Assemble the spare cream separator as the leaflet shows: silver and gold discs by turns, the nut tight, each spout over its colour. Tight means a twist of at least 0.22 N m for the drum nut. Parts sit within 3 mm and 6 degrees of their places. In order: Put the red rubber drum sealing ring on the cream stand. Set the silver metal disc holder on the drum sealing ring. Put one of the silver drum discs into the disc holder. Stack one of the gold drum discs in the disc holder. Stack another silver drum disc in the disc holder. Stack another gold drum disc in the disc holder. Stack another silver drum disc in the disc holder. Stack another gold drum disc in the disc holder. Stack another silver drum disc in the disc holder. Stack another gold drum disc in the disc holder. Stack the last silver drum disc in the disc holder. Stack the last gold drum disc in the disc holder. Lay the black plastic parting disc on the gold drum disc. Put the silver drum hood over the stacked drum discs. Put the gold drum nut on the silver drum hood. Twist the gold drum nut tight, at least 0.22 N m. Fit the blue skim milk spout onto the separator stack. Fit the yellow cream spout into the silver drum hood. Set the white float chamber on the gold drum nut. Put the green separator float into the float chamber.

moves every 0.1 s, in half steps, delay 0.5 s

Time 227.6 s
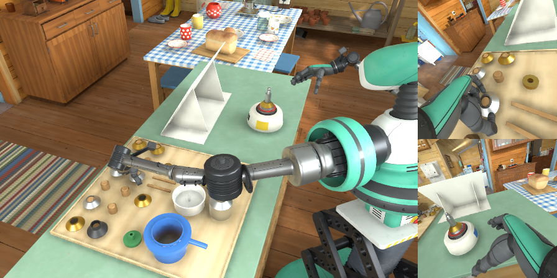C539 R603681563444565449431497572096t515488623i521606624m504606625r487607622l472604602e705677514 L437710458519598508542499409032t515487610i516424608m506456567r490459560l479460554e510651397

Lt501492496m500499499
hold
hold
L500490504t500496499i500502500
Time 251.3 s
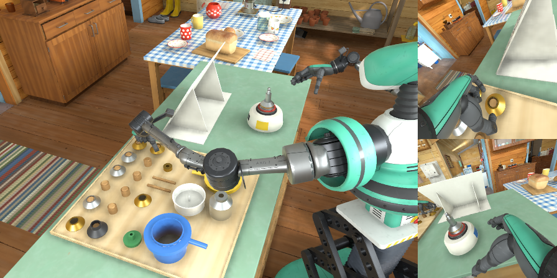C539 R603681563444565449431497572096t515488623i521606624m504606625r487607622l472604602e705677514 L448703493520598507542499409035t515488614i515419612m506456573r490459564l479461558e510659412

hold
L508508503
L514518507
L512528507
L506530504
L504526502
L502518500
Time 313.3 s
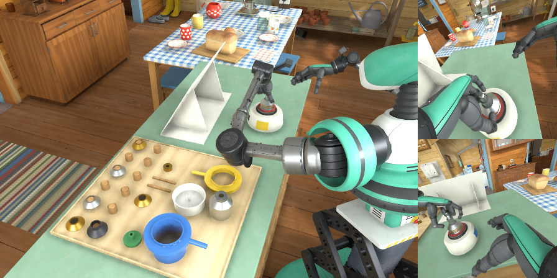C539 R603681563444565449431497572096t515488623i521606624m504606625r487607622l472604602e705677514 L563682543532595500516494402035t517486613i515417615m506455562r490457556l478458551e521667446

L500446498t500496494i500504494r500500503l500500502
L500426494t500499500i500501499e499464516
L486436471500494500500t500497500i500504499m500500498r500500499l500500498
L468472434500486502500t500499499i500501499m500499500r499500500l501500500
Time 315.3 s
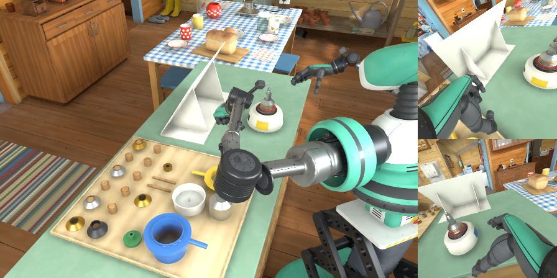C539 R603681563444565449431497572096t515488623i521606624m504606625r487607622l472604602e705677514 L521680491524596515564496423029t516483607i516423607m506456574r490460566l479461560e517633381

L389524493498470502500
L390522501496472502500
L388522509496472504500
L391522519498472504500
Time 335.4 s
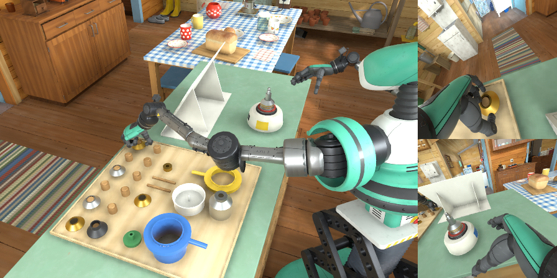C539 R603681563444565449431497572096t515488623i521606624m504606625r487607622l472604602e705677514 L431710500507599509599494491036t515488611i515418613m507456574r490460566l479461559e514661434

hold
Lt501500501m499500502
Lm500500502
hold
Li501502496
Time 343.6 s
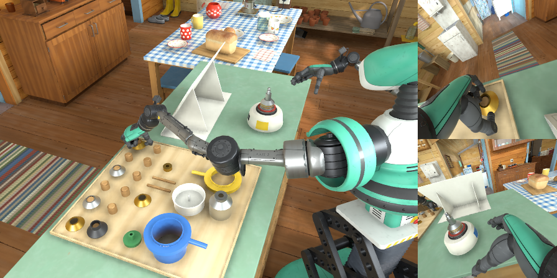C539 R603681563444565449431497572096t515488623i521606624m504606625r487607622l472604602e705677514 L431710500505599513600496491032t516486609i516422608m506456573r490459565l479461559e513662430

Lt500488498i501510497m500500499r500500499l500500499
hold
Lt500487498i502511497m500500498r500499499l500499499
hold
Lt500486497i502513497r500499498l500499499
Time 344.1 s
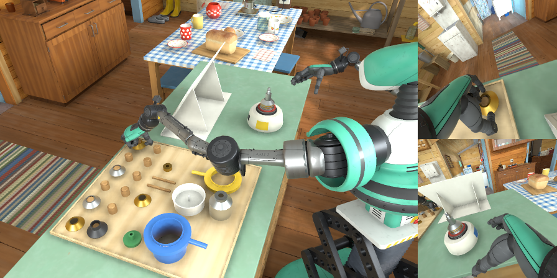C539 R603681563444565449431497572096t515488623i521606624m504606625r487607622l472604602e705677514 L431710500505599514600496491031t516486609i516422608m506456569r490459561l479460555e513663430

hold
Lt500484496i502514496m500499499l500500499
hold
L498502500t500483496i502515495m500499499
L498500500
Lt501481495i503516494m500500499r499499499l501500499
L500498500
L500496500t501480495i503518494m500500498r500499498
L500494500
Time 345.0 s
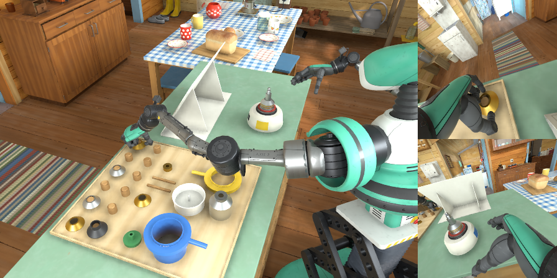C539 R603681563444565449431497572096t515488623i521606624m504606625r487607622l472604602e705677514 L431710500505599514600496491032t516485609i516422608m506455566r490458558l478459553e513663430

L500492500t500480494l500499499
L496496498t501480492i502511497
Lt501482493i501509498
Lt500483493i501508498
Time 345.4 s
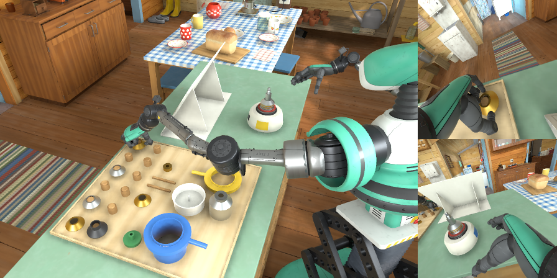C539 R603681563444565449431497572096t515488623i521606624m504606625r487607622l472604602e705677514 L431710500505599513600496491032t517485609i516422608m506455565r490457558l478459553e513662430

Lt500487495i501506498
Lt499491497i501506498
L500506498t499496499i500504499
L500508498t500501500i500501500
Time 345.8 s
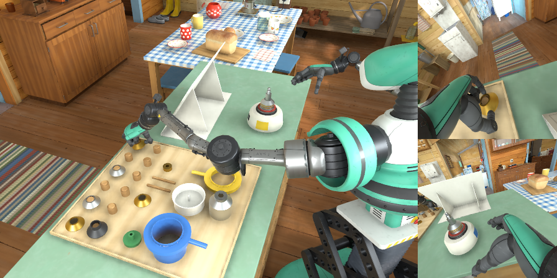C539 R603681563444565449431497572096t515488623i521606624m504606625r487607622l472604602e705677514 L431708501505599514600496491026t517483609i517429606m506455563r490457556l478458551e513662430

L500510498t500502500i500501500
Lt500503500i500499500
L502510498t499503500i500498500
Lt499502501
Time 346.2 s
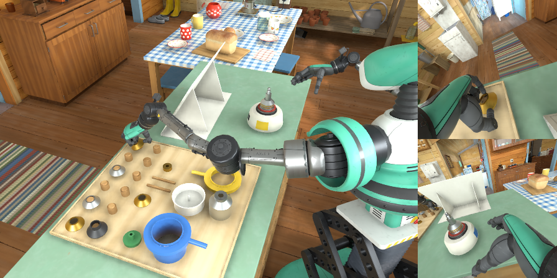C539 R603681563444565449431497572096t515488623i521606624m504606625r487607622l472604602e705677514 L431708501505599514600496491024t517480607i517427607m506455563r490457556l478458551e513662431

hold
hold
Lt499501500
Lt499507504i498494505m500501503r500501502l500501502
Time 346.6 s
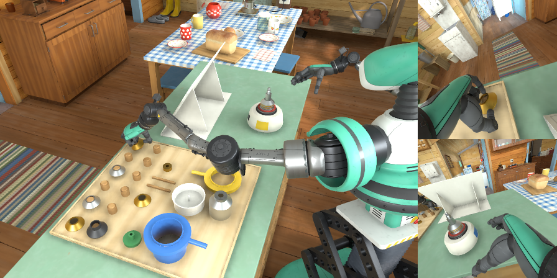C539 R603681563444565449431497572096t515488623i521606624m504606625r487607622l472604602e705677514 L431708501505599514600496491025t518481606i517427607m506455563r490457556l478458551e513662430

L498498500496500496500t498506505i498493506m500501507r500502504
L498496500t499503503m500502507r500502507l501502505
L500496502496500498500m500500506l500501504
L502498500t500498500i501500500m500500504l500500503
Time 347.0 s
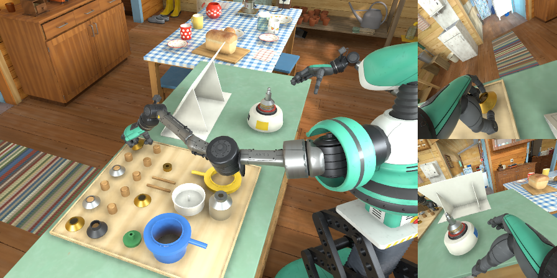C539 R602681563444565449431497572096t515488623i521606624m504606625r487607622l472604602e705677514 L431709500505599513600496491029t517484607i517424607m506455563r490457556l478458551e513662430

Lt500499500m500500503r500500502l500500502
Li500501500m500500502r500500502
Ll500500502
Ll500500501
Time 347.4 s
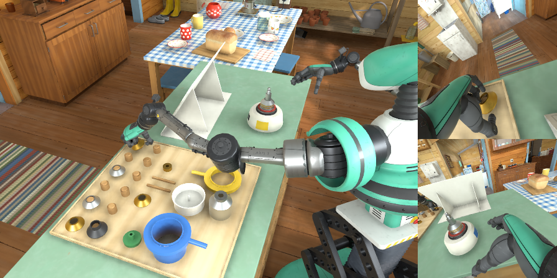C539 R602681563444565449431497572096t515488623i521606624m504606625r487607622l472604602e705677514 L431709500507599512599494491038t515490612i515418613m506457569r490459560l478459554e513661432

L500494498t500504507i500494508r500501501
L500486498t500506510i500493510l501501501
L500478496
L501474492t500502503
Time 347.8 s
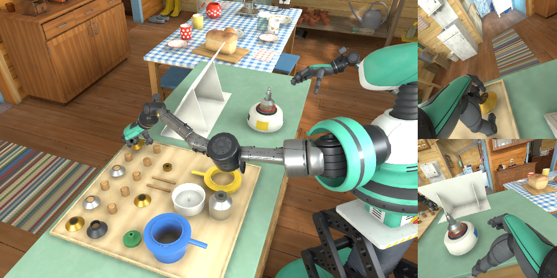C539 R603681563444565449431497572096t515488623i521606624m504606625r487607622l472604602e705677514 L431709500507599511599494491036t515488612i515418613m506457574r490459565l478460558e513661433

L501476486
L501482486
L501488488
Lt500501501
hold
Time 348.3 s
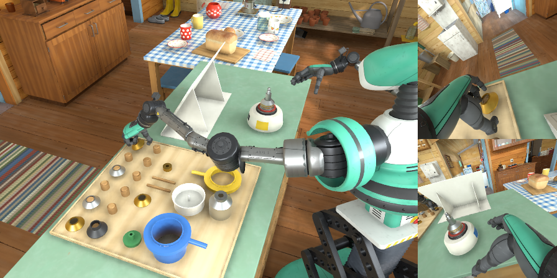C539 R602681563444565449431497572096t515488623i521606624m504606625r487607622l472604602e705677514 L431707500507599511599494491045t515494621i515411622m506457574r490460566l479461559e513661432

Lt500501500
hold
hold
L514492503t499500500
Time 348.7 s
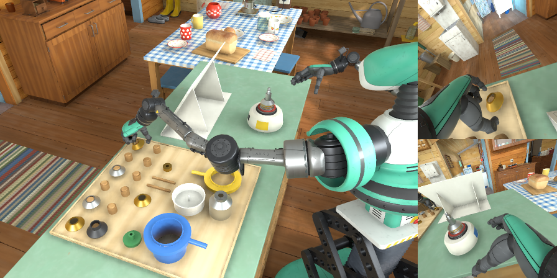C539 R603681563444565449431497572096t515488623i521606624m504606625r487607622l472604602e705677514 L431703497507599511599494491045t515494621i515411623m506457574r490460566l479461559e512660429

L530486506t498500501
L540484505
L538486505t499500500
L524498504
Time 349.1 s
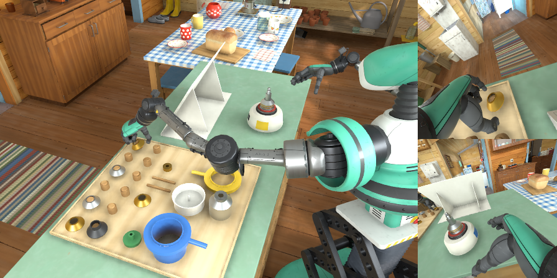C539 R602681563444565449431497572096t515488623i521606624m504606625r487607622l472604602e705677514 L431703497507599511599494491046t515495621i515411623m506457574r490460566l479461559e512660428

L510510501
L506512502
L508506501
L510500501e499494492
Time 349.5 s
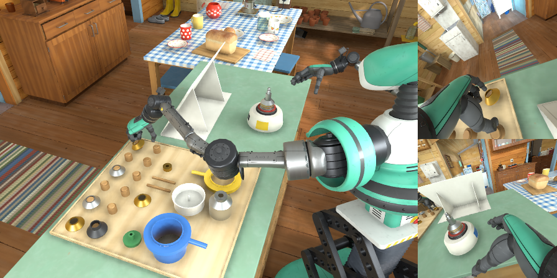C539 R603681563444565449431497572096t515488623i521606624m504606625r487607622l472604602e705677514 L437700498506599511599495491046t513495622i515411623m506457574r490460566l479461559e511660424

L512500501
L510500501
L510502501
L512500501
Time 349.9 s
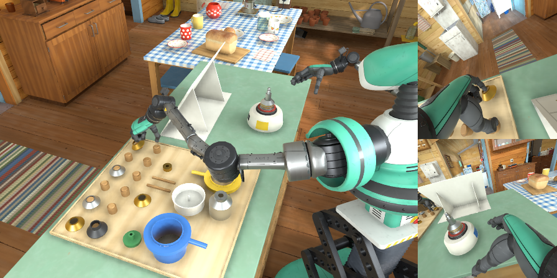C539 R602681563444565449431497572096t515488623i521606624m504606625r487607622l472604602e705677514 L440702499507599511599494491046t513495622i515411623m506457574r490460566l479461559e511661422

L512500501
L510496501i500501500
L506492502i500502500
L504486502i500501500
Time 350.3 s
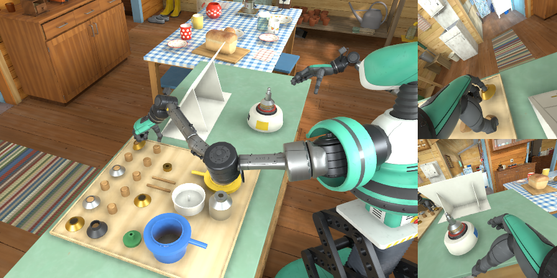C539 R603681563444565449431497572096t515488623i521606624m504606625r487607622l472604602e705677514 L442702499507599511599494491046t513495622i515411623m506457574r490460566l479461559e511660421

L502482500
hold
hold
L500498500
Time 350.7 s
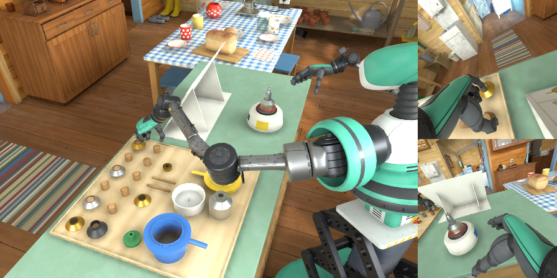C539 R603681563444565449431497572096t515488623i521606624m504606625r487607622l472604602e705677514 L444701500507599511599494491046t513495622i515411623m506457574r490460566l479461559e511660419

hold
hold
hold
L484502495t501496495i500505491
